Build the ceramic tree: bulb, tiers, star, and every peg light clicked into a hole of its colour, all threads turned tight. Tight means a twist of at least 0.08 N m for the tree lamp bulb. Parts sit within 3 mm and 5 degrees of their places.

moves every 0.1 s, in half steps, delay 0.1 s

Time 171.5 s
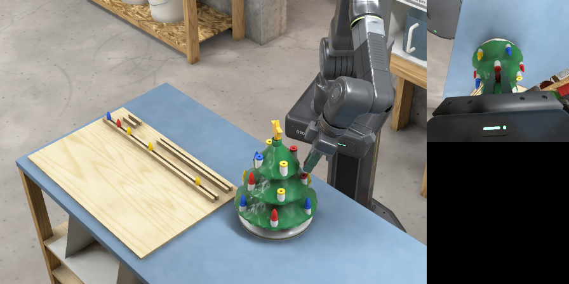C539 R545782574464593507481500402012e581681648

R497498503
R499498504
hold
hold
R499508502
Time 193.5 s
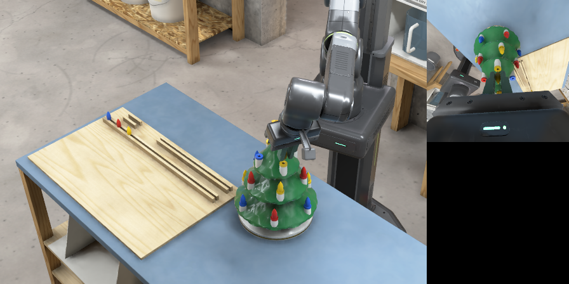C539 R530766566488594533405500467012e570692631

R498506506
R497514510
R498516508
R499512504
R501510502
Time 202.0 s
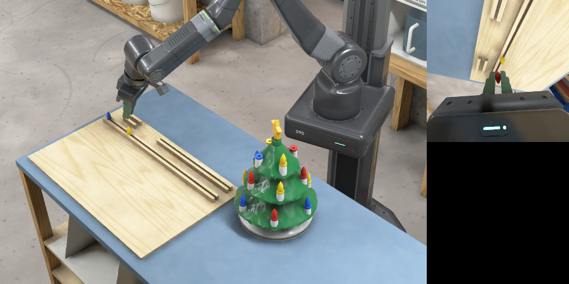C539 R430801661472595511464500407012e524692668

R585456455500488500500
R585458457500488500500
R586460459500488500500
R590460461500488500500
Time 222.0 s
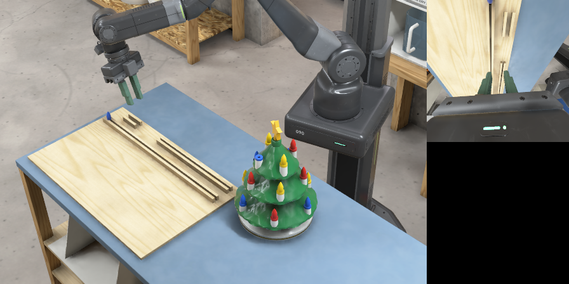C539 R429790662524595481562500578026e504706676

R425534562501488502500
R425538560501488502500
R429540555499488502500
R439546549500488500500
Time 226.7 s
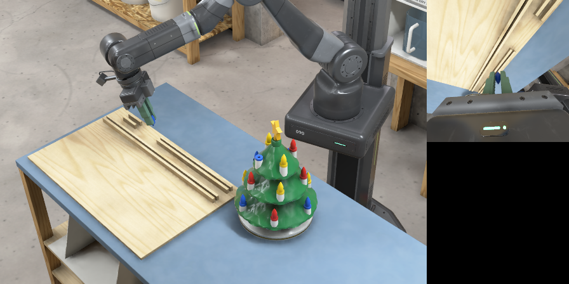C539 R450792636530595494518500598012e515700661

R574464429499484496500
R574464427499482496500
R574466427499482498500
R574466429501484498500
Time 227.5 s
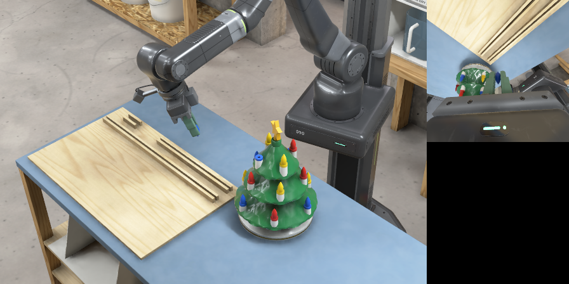C539 R482777604534594503492500600012e536691650

R572466429500482500500
R574466429499484498500
R574466429499484498500
R574466429500484500500
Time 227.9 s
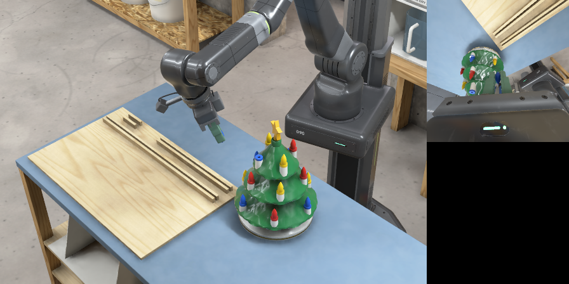C539 R497769588534594507479500598012e544690644

R570470434500484500500
R564474441499484498500
R550482456499488498500
R535490472500494500500
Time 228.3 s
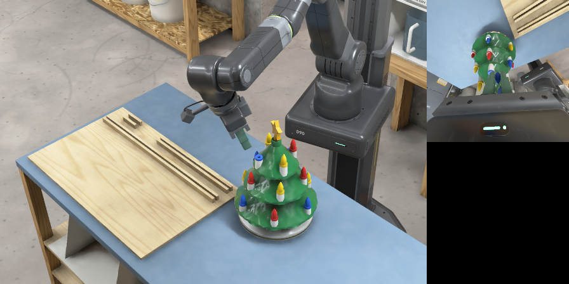C539 R511764575533594511468500595012e550691638

R525502492500498500500
R518510503
R510508507
R503502503
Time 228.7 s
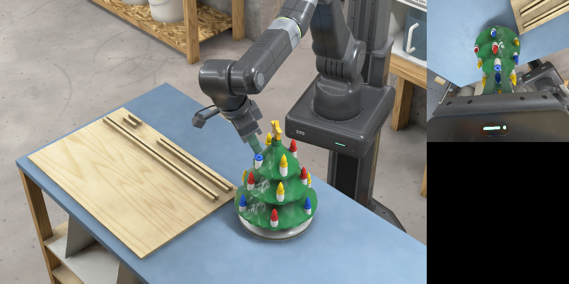C539 R515765574533594512467500594012e552691638

hold
hold
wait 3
R499500504
hold
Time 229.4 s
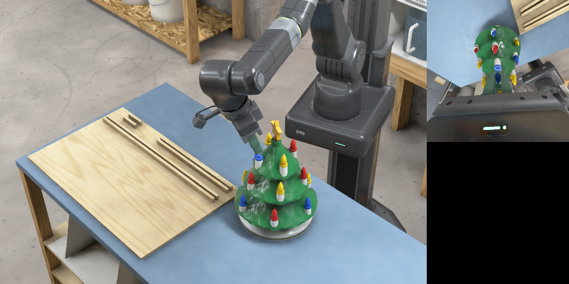C539 R515766574533594512467500594012e552691638

hold
hold
R502508501
R504516501
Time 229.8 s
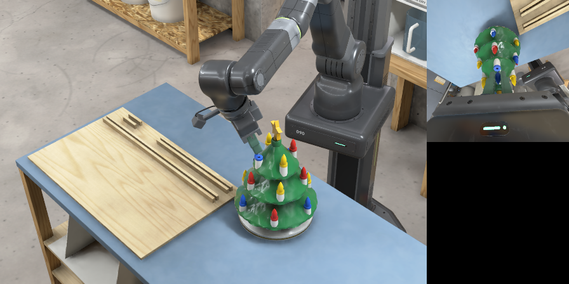C539 R515766574533594511467500594012e552691638

R504516501
R501512502
R503510503
R505508504
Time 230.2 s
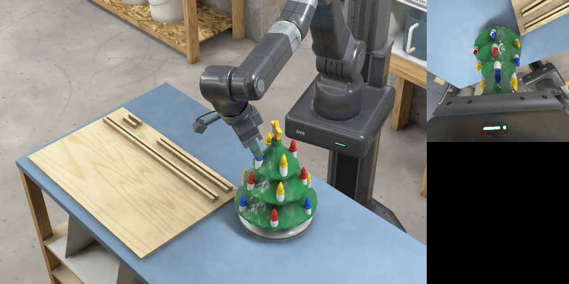C539 R515770574533594511467500594012e552691638

R505508504
R505510504
R507514504
R509514505
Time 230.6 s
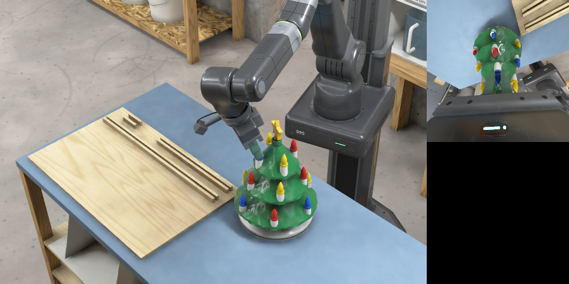C539 R516771574533594511467500594012e552691638

R507510504
hold
hold
R503504503499500504500
R501500502498500508514
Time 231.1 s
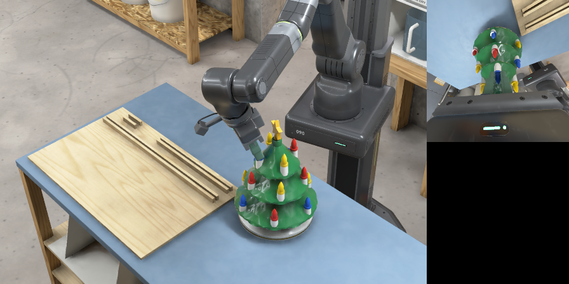C539 R516771574532594511467501594012e553691638

R501498502
R501498502
hold
R499496502
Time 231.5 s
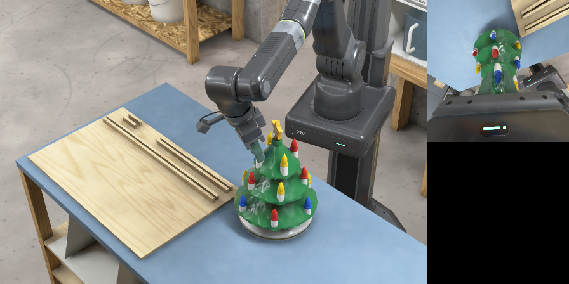C539 R516771574530595510467500594026e554690639

R494486500
R484478500
R470476512
R455476527
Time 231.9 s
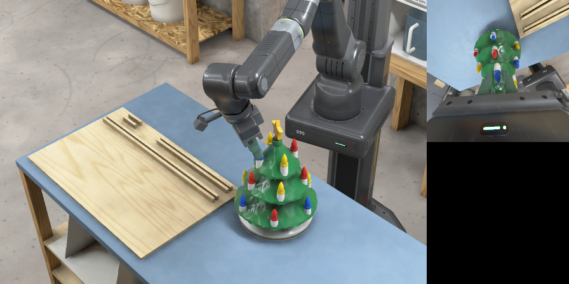C539 R513768574530595510467500594026e552690639

R443478542
R434480550500500500540
R434480552500500500540
R439484547500500500540
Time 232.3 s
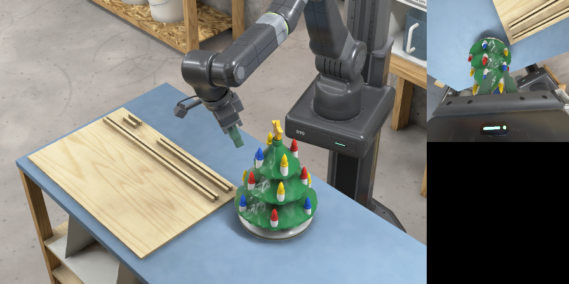C539 R498763585530595510467501594026e546691643

R454488537499500502540
R472490526501500502537
R488494513
R497498503
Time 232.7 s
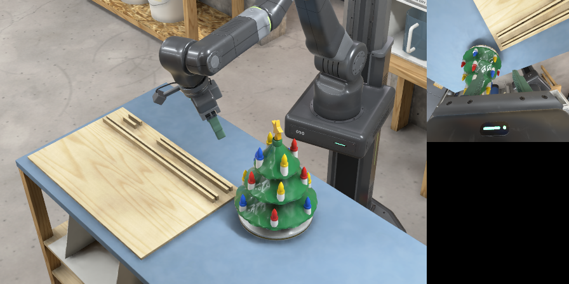C539 R490761590529595510467500595066e543691645

hold
hold
hold
hold
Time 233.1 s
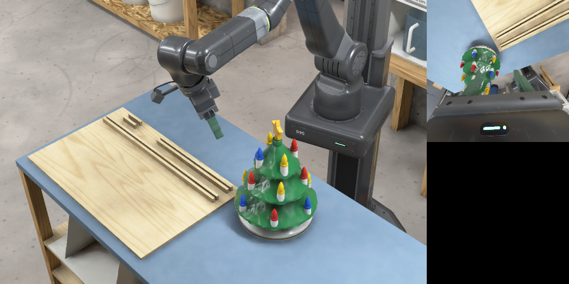C539 R490761590529595510467500594071e543691644

hold
hold
hold
hold
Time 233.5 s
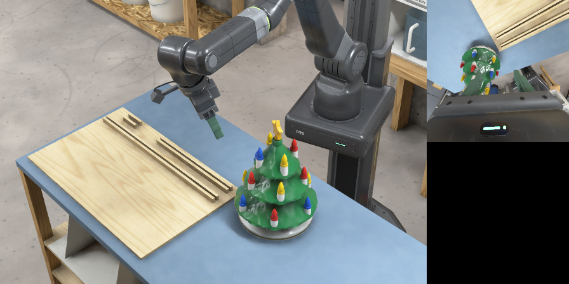C539 R490761590529595510467500594071e543691644

hold
hold
hold
hold
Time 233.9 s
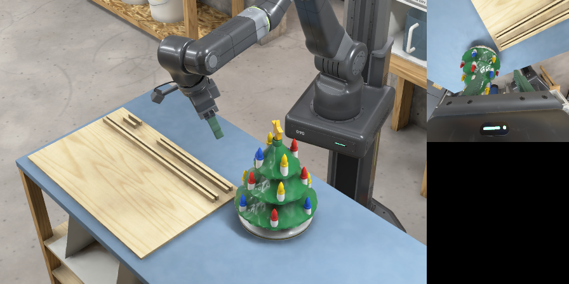C539 R490761590529595510467500594071e543691644

done
